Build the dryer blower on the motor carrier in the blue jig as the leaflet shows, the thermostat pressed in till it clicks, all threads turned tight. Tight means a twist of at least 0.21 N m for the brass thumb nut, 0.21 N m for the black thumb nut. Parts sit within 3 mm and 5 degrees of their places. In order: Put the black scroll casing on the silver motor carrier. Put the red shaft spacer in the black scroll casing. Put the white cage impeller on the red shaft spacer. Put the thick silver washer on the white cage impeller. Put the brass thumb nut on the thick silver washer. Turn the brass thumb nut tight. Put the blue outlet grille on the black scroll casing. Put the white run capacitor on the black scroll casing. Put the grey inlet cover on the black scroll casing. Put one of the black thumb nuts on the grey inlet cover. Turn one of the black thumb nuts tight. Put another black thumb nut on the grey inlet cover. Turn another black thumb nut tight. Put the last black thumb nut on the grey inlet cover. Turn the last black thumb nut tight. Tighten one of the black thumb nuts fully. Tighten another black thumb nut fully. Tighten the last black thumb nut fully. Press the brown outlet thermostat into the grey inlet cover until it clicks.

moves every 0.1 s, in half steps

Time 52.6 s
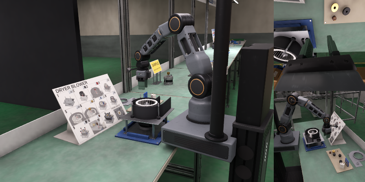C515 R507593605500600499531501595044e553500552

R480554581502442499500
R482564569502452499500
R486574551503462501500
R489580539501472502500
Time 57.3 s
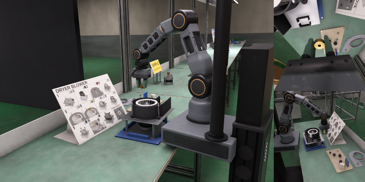C515 R506589595500600500409500542029e558494540

R511474392498406501500
R511474392498408501500
R514474393499408498500
R514480395499408498500
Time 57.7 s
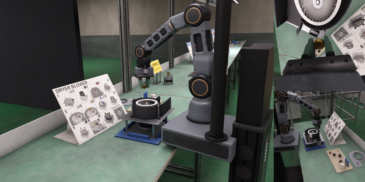C515 R508583572500600501403500474029e570490527

R512506405498418501500
R510532421498430501500
R504546451497456499500
R501548480498482501500
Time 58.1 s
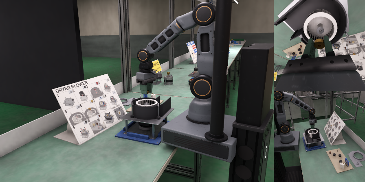C515 R511587552501600500434501425029e575490523

R500534496500496500500
R500516500
hold
R500502500
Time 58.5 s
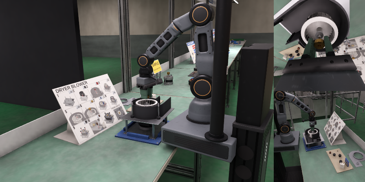C515 R511592552501600500435501424029e572490524

hold
hold
hold
R500506500
R502516499
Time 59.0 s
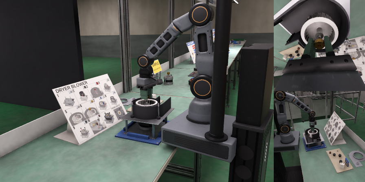C515 R511593552501600500435501424029e572490524

R501520497
R500516500
R500516500
R500516500
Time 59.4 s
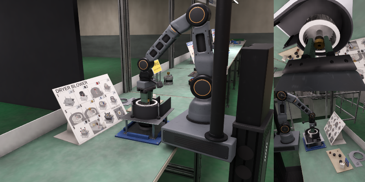C515 R511597552501600500435501424029e569490525

R500512500
R500508500
hold
hold
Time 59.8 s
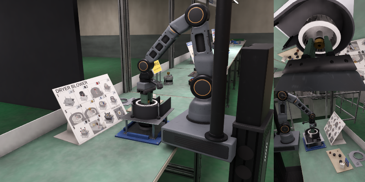C515 R511598552501600500435501424029e568490526

R500504500500548500500
R500504500500598500500
R500504500500618500500
R500504500500620500500
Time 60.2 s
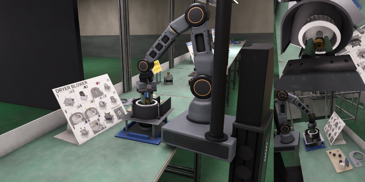C515 R511598552501600500402501482029e568490526

R500504500500620500500
R500504500500618500500
R500504500500618500500
R500504500501620502500
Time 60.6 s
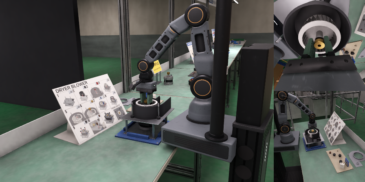C515 R511598552501600500424501565029e568491526

R500504500501620502500
R500504500498620501500
R500504500498620501500
R500504500500620500500
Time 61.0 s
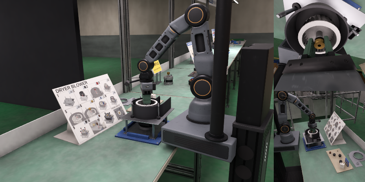C515 R511598552500600500502500600029e568491526

R502504499500620500500
R502504499498620501500
R502504499498620501500
R502504499498620501500
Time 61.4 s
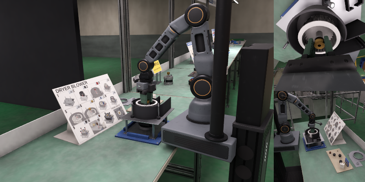C515 R511598552500600500572500570029e568491526

R502504499498620501500
R502504499498620501500
R502504499498620501500
R502504499500620500500
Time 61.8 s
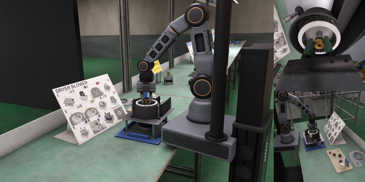C515 R511598552501600500597499478029e568491526

R502504499500618500500
R502504499499620503500
R500504500501620502500
R500504500500622500500
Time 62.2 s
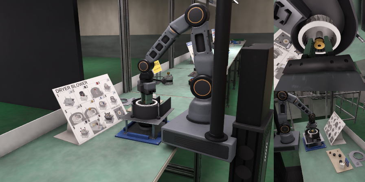C515 R511598552500600500544500410029e568491526

R500504500500620500500
R500504500500610500500
R500504500500570500500
R500504500500526500500
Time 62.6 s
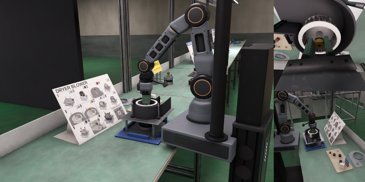C515 R511598552500600500481500402029e568491526

hold
hold
R500504500500500500511
hold
hold
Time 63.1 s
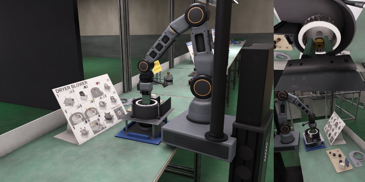C515 R511599552500600500481500402033e568491526

hold
hold
hold
R500498500500474500500
R500498500500426500500
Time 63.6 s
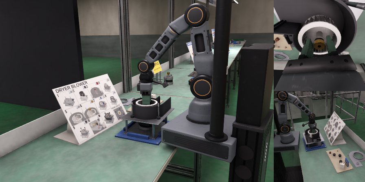C515 R511599552501600500483500401040e568491526

R500498500500394500500
R500498500500384500500
R500500500500382500500
R500500500500382500500
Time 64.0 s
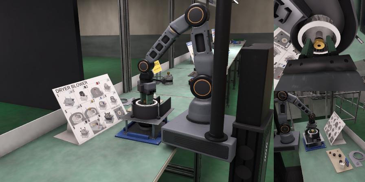C515 R511598552500600500566500425040e568490526

R500500500500382500500
R500500500500380500500
R500500500500380500500
R500500500500380500500
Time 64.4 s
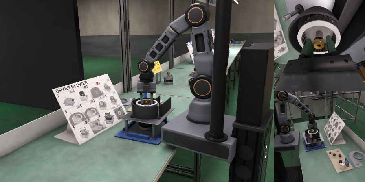C515 R511599551500600500600500503040e568490526

R500500500502380499500
R500500500502382499500
R500500500500382500500
R500500500500382500500
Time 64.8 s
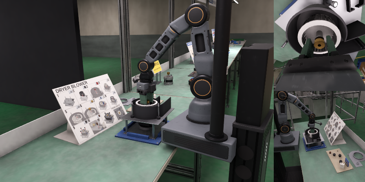C515 R511599551500600500569500573040e568490526

R500500500500380500500
R500500500500382500500
R501500502500382500500
R501500502502382499500
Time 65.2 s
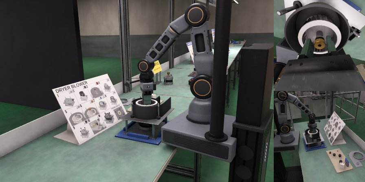C515 R511599552500600500476500597040e568491526

R500500500502382499500
R499500498500380500500
R500500500500380500500
R500500500500382500500
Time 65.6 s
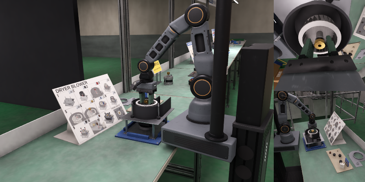C515 R511599552500600500409500542040e568491526

R500500500500382500500
R500500500500382500500
R501500502500382500500
R500500500500380500500
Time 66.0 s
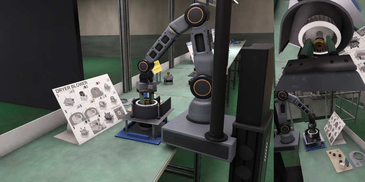C515 R511599552501600500410501456040e568491526

R500500500501408502460
R500500500501456502500
R500500500500488500500
hold
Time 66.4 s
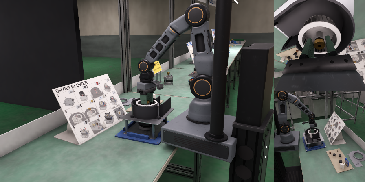C515 R511599552500600500436500423032e568491526

hold
hold
R500500500500528500500
R500500500500574500500
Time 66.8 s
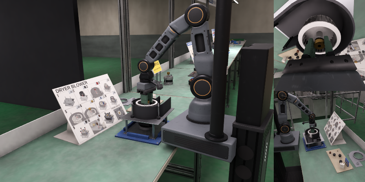C515 R511599552500600500430500428029e568491526

R500500500500606500500
R500500500500616500500
R500500500500620500500
R500500500500618500500
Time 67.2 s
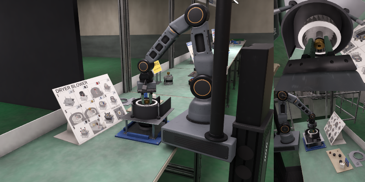C515 R511599551500600500400500504029e568491526

R500500500498618501500
R501500502498618501500
R501500502500618500500
R502500499500618500500
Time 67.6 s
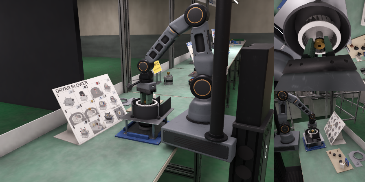C515 R511599552500600500440500580029e567491526

R502500499500618500500
R502500499498620501500
R502500499498618501500
R502500499498618501500
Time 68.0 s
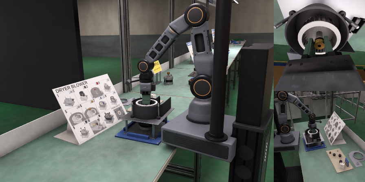C515 R511599552500600500524500597029e568491526

R502500499498618501500
R502500499498618501500
R502500499498618501500
R501500497498618501500
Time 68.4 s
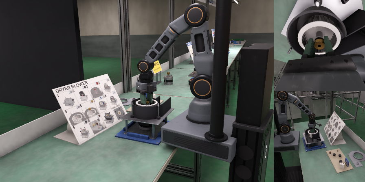C515 R511599552501600501590499543029e567491526

R501500497498620501500
R501500497498620501500
R501500497499618503500
R499500498499618503500
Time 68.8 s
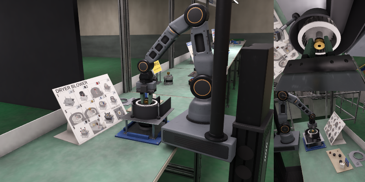C515 R511599552501600500590499456029e567491526

R499500498499620503500
R499500498501620502500
R499500498500618500500
R499500498500618500500
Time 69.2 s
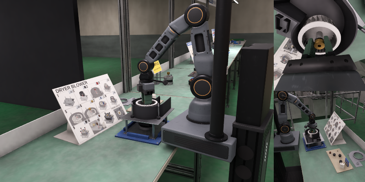C515 R511599552501600500522500403029e567491526

R499500498500592500500
R500500500500544500500
R500500500500512500500
hold
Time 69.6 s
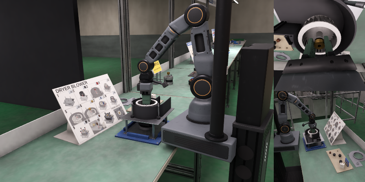C515 R511599552501600500481500402029e567491526

hold
R500500500500500500511
hold
hold
hold
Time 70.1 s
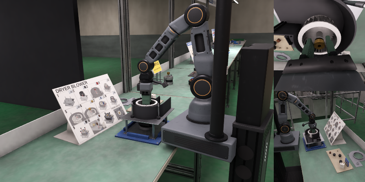C515 R511599552501600500480500402040e567491526

hold
hold
R500500500500472500500
R500500500500426500500
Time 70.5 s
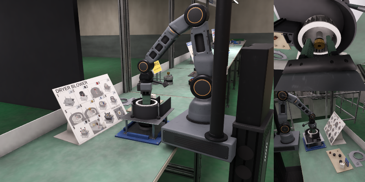C515 R511599552501600500496500400040e567491526

R500500500500394500500
R500500500500382500500
R500500500500380500500
R500500500500382500500
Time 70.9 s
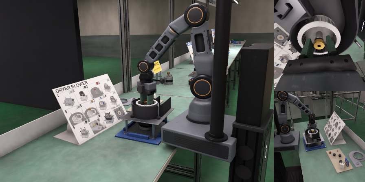C515 R511599552501600500574500432040e567491526

R500500500500380500500
R500500500500380500500
R500500500500382500500
R500500500500382500500
